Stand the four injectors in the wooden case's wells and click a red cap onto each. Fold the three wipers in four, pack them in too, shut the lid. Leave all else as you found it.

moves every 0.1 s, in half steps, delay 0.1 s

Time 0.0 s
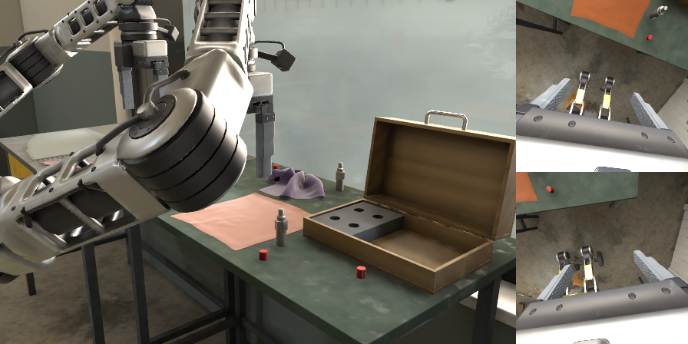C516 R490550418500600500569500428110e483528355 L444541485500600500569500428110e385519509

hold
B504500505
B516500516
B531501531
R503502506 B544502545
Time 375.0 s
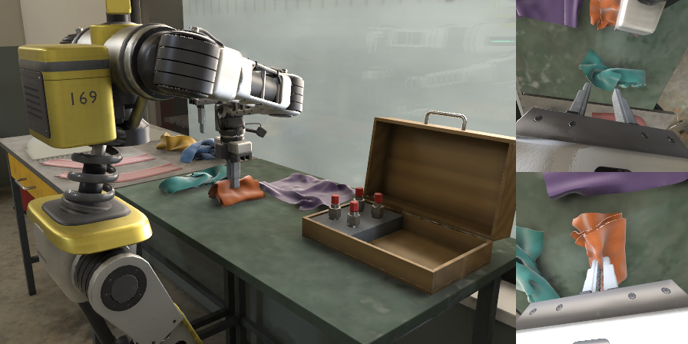C516 R482605569500600500558500419007e512535505 L464575604500600500417500444039e392513606

R508468491499510499500
R507474493499508499500
R507480495
R504486496500504500500
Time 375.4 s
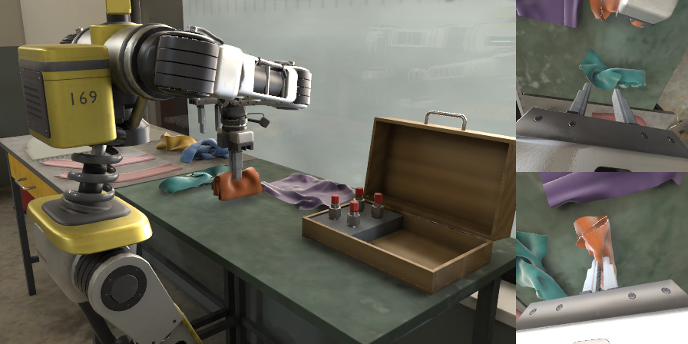C516 R483599568501600500554499416007e515532504 L464575604500600500417500444039e392513606

hold
hold
hold
hold
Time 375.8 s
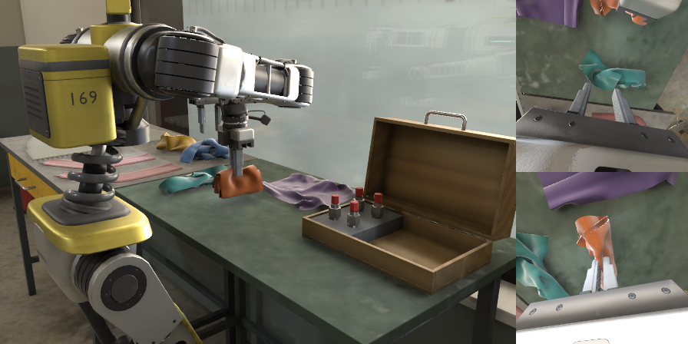C516 R484598567501600500553499415007e515532504 L464575604500600500417500444039e392513606

R500498500
R507492493500504500500
R513482483500510500500
R522472474500516500500
R528466466501520501500
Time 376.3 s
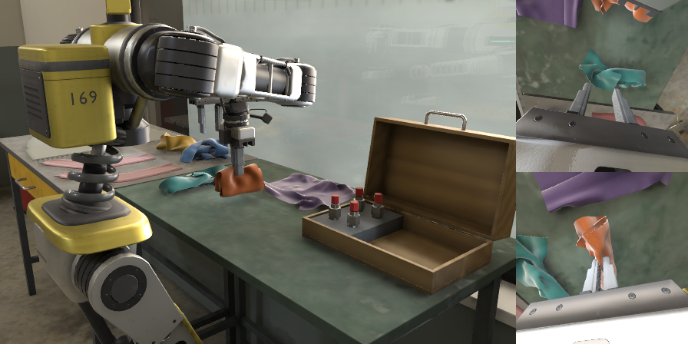C516 R486595565501600500548499412007e520530501 L464575604500600500417500444039e392513606

R535460459500524503500
R536456455499528501500
R538456453500528500500
R539460452500528500500
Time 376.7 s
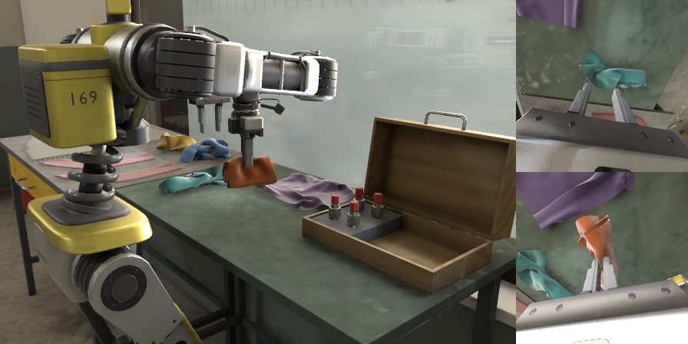C516 R494585554500600500529500404007e530525491 L464576604500600500417500444039e392513606

R542466452499528501500
R544470453499528501500
R545474452499528499500
R546478450499528499500
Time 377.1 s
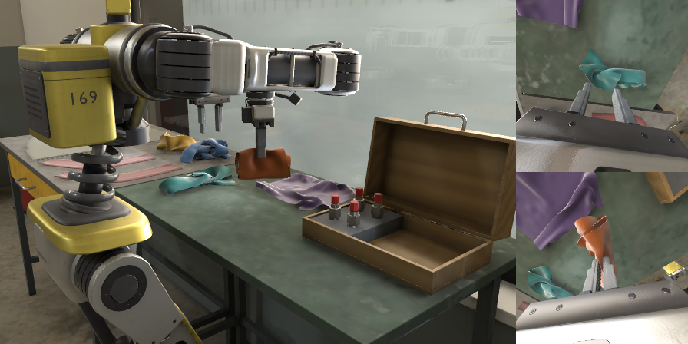C516 R502578545499600501510501401007e538522480 L464576604500600500417500444039e392513606

R549484450499526501500
R549488450499526501500
R549488450500528500500
R549488450499528499500
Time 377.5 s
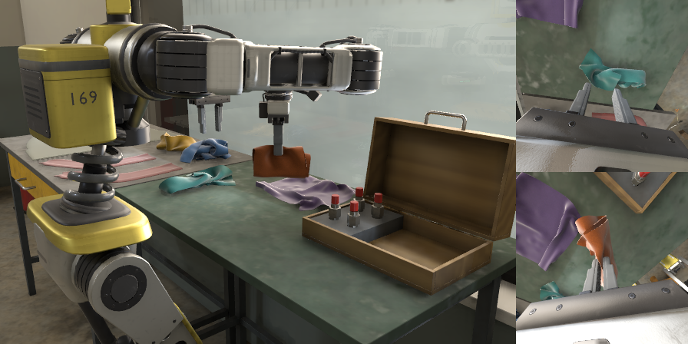C516 R513575534499600500490500401007e543521466 L464576604500600500417500444039e392513606

R549490450499528499500
R551490451500528500500
R552492450500528500500
R552492447499528501500
